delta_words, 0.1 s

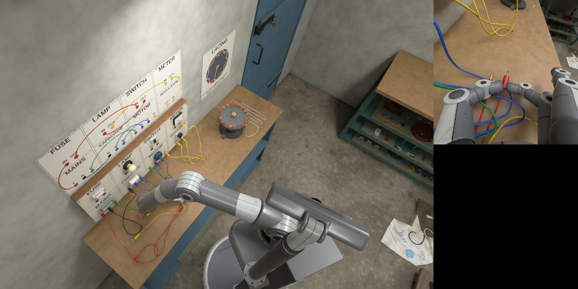R -107 1528 668, 50 60 62, 84 -14 -53, 4, tips 0 -17 160, 30 100 175, 0 10 159, -30 97 176. Base. Camera 2381, 6 85 53, 100 -7 0

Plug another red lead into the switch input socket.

R right 13 up 10 away 9 tipaway 1 ccw 2 close 4t500510494i500501499m500490495r500498501 B500500500
